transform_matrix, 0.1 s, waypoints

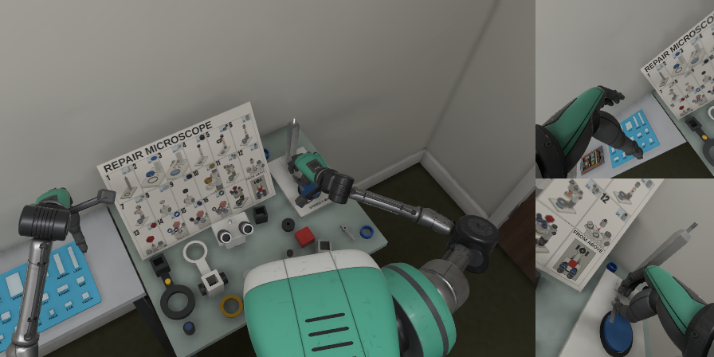R 582 -284 46, 35 1 -94, 94 2 35, 18, tips 16 30 124, 24 63 126, 6 64 125, -10 40 66, -22 39 59. L 539 296 342, 0 0 -100, -100 0 0, 96, tips 15 12 123, 21 -106 124, 4 -106 125, -13 -107 122, -28 -104 102. Base. Camera -44 184 1229, 47 -27 -84, -48 -88 2
right matrix: -0.022 0.938 0.346 0.582 1.000 0.021 0.005 -0.284 -0.002 0.346 -0.938 0.046; gripper: 0.018; thumb: 0.016 0.030 0.124; index: 0.024 0.063 0.126; middle: 0.006 0.064 0.125; ring: -0.010 0.040 0.066; little: -0.022 0.039 0.059
left matrix: 0.000 -1.000 0.001 0.539 -1.000 0.000 -0.001 0.296 0.001 -0.001 -1.000 0.342; gripper: 0.096; thumb: 0.015 0.012 0.123; index: 0.021 -0.106 0.124; middle: 0.004 -0.106 0.125; ring: -0.013 -0.107 0.122; little: -0.028 -0.104 0.102
base: 0.000 0.000 0.000

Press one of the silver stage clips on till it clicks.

right matrix: -0.020 0.941 0.338 0.582 1.000 0.018 0.008 -0.282 0.002 0.338 -0.941 0.045; gripper: 0.040; thumb: 0.020 0.008 0.126; middle: 0.006 0.063 0.125
left matrix: 0.000 -1.000 0.000 0.540 -1.000 0.000 -0.001 0.296 0.001 0.000 -1.000 0.341
